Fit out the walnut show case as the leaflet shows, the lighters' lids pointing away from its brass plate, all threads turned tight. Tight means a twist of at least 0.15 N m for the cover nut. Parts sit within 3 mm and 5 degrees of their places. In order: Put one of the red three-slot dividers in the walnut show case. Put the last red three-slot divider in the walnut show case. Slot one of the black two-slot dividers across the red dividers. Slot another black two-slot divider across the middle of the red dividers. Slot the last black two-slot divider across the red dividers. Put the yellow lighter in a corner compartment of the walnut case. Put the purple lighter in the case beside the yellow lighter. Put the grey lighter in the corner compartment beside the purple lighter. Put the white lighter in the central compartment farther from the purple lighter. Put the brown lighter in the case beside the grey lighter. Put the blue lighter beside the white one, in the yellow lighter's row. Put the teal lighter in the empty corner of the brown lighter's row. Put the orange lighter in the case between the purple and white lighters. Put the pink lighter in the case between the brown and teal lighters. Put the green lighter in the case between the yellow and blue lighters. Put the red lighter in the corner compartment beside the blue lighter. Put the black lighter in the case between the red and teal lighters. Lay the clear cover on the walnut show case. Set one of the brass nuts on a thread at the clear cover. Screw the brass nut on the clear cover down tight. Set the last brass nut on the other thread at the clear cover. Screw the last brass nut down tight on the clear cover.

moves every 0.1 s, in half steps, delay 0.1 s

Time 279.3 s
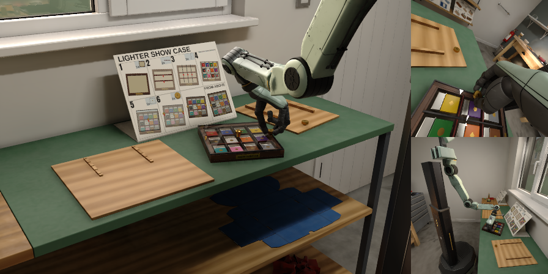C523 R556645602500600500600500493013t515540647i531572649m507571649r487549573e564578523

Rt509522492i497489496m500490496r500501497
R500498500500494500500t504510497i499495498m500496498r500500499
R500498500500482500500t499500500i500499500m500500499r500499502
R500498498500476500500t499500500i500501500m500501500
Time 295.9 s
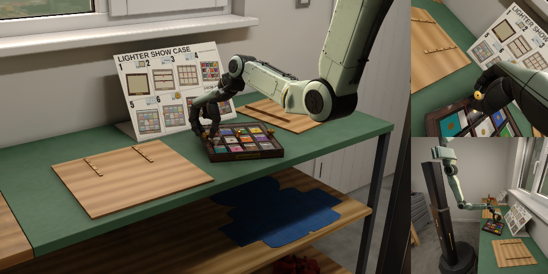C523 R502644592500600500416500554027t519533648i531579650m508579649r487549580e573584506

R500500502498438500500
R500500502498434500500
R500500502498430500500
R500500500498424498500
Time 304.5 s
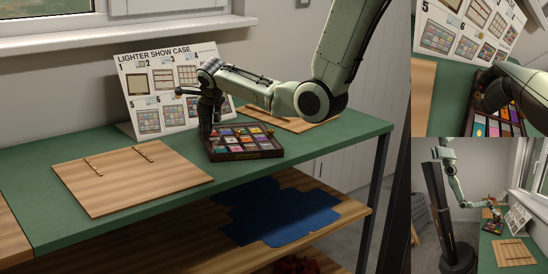C523 R502644592501600500489500599026t519534649i531579650m508579650r487548579e570585500

R502502500500446502500
R502500502500448502500
R500500502500448502500
R500500502500450502500
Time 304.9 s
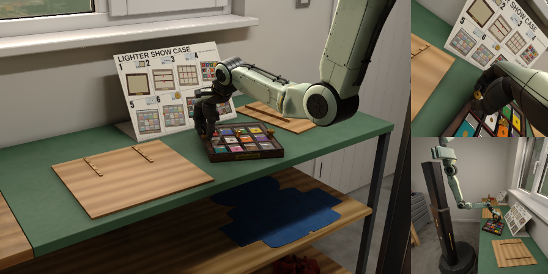C523 R503643592501600500450500587027t520533649i531579650m508579650r487548580e574586500

R500502502498450500500
R500502500498448500500
R500500500500446500500
R502500502500444500500
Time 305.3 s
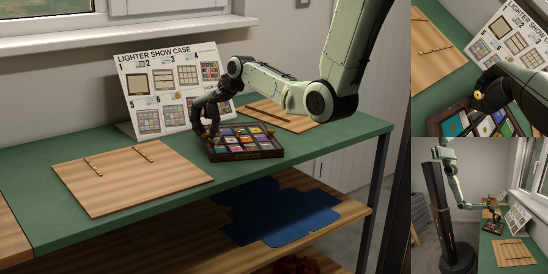C523 R503644592501600500420500561027t520533649i531579650m508579650r487548580e573585504

R500500502498440500500
R500500502498436500500
R500500502498432500500
R500500502498426500500
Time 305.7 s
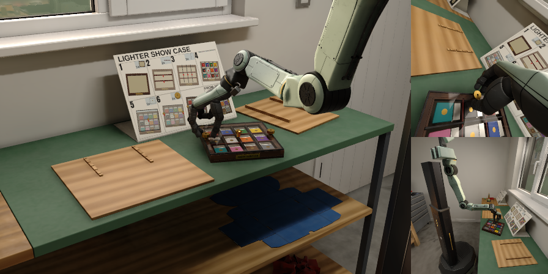C523 R503644592500600501402500518027t520533649i531579650m508579650r487548580e570581516

R500500500498422500500
R500500502498420498500
R500500502498422498500
R500500500498426498500
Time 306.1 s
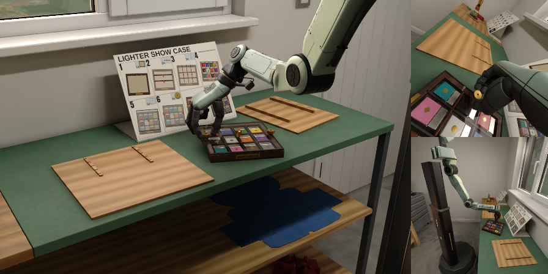C523 R503644593500600501408500460027t520533649i531579650m508579650r487548580e562572534

R500500498498432498500
R500498500498440498500
R500498500500446498500
R500498498500460498500t500501500
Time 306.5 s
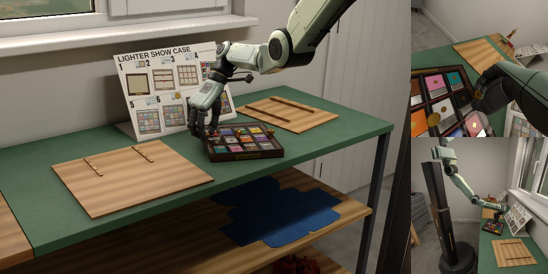C523 R503644593499600500438500421027t520533649i531579650m508579650r487548580e553559548

R500498500500478498500t500508498i499497499m500497499r500500499
R500498500500490498500t500502500i500499500m500499500r500501500
Rt500505499i499498500m500498500r500500499
Rt501512497i499494499m500494498r500500497
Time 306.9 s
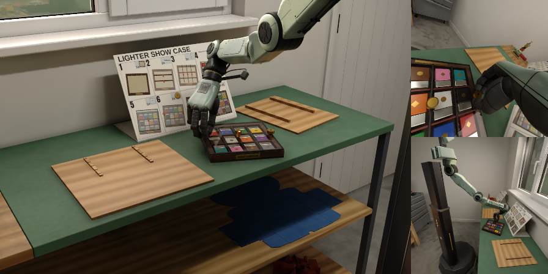C523 R502644593500600500452500412022t520537648i531578649m508578649r487549579e550555551

Rt502520494i499490497m500491496
Rt501515496i499492498m500493498r500500496
R500500498498502500500t502518494i499491497m499492497r500500497
R502500496t502519493r500500497
